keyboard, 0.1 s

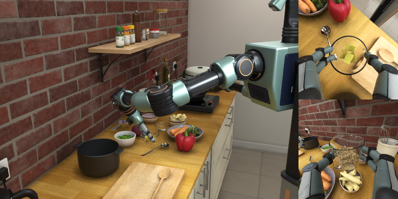R 205 487 1784, -99 14 -8, -8 0 100, 57, tips 0 -38 146, 12 37 147, -12 35 147. L -12 587 1335, 52 85 11, 30 -6 -95, 77, tips 0 50 145, 12 -46 145, -12 -42 144. Camera 1615, -1 29 96, 100 2 0

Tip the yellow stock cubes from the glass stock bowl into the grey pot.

R> x15 L> a21 r8 s9 q2 x15
